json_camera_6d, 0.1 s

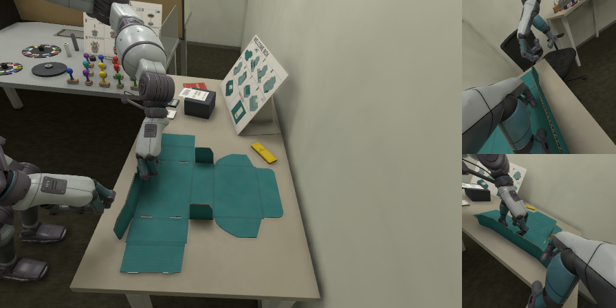R -353 135 613, -15 58 80, 97 -7 24, 30, tips 24 23 136, 24 93 137, 9 54 93. L -247 50 795, -7 74 67, -5 -68 73, 32, tips 24 -22 137, 24 -94 138, 9 -54 93. Base. Camera 1384, 11 -73 -67
{"right": {"position": [-0.353, 0.135, 0.613], "rotation": [-0.192, -0.810, 0.554, 0.970, -0.069, 0.235], "gripper": 0.030, "thumb": [0.024, 0.023, 0.136], "index": [0.024, 0.093, 0.137], "middle": [0.009, 0.054, 0.093]}, "left": {"position": [-0.247, 0.050, 0.795], "rotation": [-0.996, -0.019, -0.085, -0.049, -0.678, 0.734], "gripper": 0.032, "thumb": [0.024, -0.022, 0.137], "index": [0.024, -0.094, 0.138], "middle": [0.009, -0.054, 0.093]}, "base": [0.000, 0.000, 0.000]}

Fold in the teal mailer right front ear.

{"right": {"position": [-0.361, 0.141, 0.609], "rotation": [-0.151, -0.819, 0.553, 0.976, -0.037, 0.213], "gripper": 0.032, "thumb": [0.024, 0.022, 0.137], "index": [0.024, 0.094, 0.139], "middle": [0.009, 0.054, 0.093]}, "left": {"position": [-0.255, 0.051, 0.797], "rotation": [-0.996, -0.024, -0.089, -0.049, -0.676, 0.735], "gripper": 0.032, "thumb": [0.024, -0.022, 0.137], "index": [0.023, -0.095, 0.139], "middle": [0.009, -0.054, 0.093]}, "base": [0.000, 0.000, 0.000]}
